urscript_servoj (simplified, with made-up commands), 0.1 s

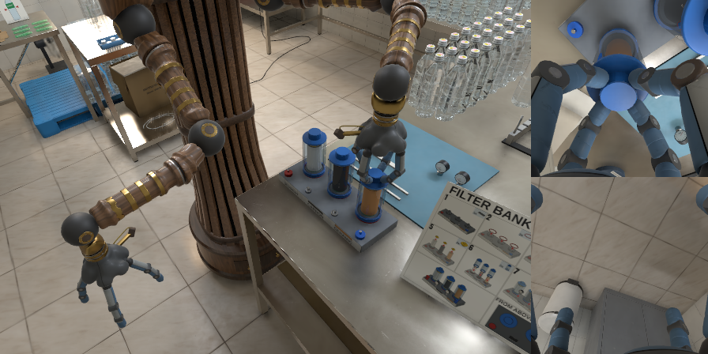R joints -17 58 89 89 -58 -91 -62, 625 -553 -7, 0 0 -100, 99 -17 0, 195, tips 0 -110 179, 109 0 179, 0 109 179, -109 0 179. L joints 38 94 -98 86 94 -82 65, 771 215 217, 0 1 -100, -95 -30 0, 37, tips 0 28 178, 29 -1 178, 0 -29 178, -27 0 177. Torso joints 431. Base. Camera 1322 -325 924, -68 26 -69, 43 90 -8
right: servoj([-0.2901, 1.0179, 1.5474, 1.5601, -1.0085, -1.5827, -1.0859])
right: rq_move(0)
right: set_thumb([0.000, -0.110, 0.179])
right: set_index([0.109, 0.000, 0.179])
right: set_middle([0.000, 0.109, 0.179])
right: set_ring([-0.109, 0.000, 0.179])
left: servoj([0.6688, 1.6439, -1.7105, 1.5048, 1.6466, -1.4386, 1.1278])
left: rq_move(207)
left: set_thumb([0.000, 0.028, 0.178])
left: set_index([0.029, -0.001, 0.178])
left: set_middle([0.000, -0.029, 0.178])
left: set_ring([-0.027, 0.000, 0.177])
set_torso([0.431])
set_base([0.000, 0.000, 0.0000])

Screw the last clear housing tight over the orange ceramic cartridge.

right: servoj([-0.2893, 1.0155, 1.5496, 1.5562, -1.0060, -1.5793, -1.0846])
left: servoj([0.6686, 1.6335, -1.7018, 1.5067, 1.6343, -1.4449, 0.7271])
left: rq_move(226)
left: set_thumb([0.000, 0.021, 0.174])
left: set_index([0.017, 0.000, 0.173])
left: set_middle([0.002, -0.017, 0.173])
left: set_ring([-0.017, 0.000, 0.173])
set_torso([0.434])
set_base([0.000, 0.000, 0.0003])
